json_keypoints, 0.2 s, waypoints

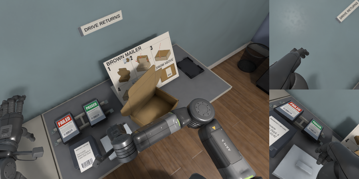R 430 145 932, 0 0 -100, 96 28 0, 86, tips 15 -12 123, 18 105 124, 4 72 118, -13 80 121, -27 91 108. L 553 430 1128, 63 5 -77, -77 7 -63, 96, tips 15 36 106, 21 -130 107, 4 -130 108, -13 -131 104, -31 -125 83. Base. Camera 192 64 1644, 56 -9 -82, -28 -96 -8
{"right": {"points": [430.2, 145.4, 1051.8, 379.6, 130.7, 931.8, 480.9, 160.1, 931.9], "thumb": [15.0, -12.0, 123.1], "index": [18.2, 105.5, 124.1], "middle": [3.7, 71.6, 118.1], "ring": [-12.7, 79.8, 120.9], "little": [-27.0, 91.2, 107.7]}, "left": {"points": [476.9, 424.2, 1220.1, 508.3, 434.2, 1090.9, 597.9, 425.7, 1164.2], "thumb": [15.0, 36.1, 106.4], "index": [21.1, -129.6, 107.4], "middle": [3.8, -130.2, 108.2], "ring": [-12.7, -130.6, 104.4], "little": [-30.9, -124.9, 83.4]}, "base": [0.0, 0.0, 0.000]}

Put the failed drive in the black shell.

{"right": {"points": [430.2, 145.3, 1051.9, 386.4, 132.6, 931.9, 474.0, 158.0, 931.9], "thumb": [14.9, -12.0, 123.1], "index": [16.4, 105.7, 124.2], "middle": [6.0, 43.7, 75.6], "ring": [-10.6, 39.7, 69.9], "little": [-21.0, 38.0, 68.6]}, "left": {"thumb": [14.9, 36.0, 106.7], "index": [21.0, -129.2, 107.9], "middle": [3.9, -130.3, 108.5], "ring": [-12.6, -130.1, 104.6], "little": [-31.0, -125.4, 83.7]}}
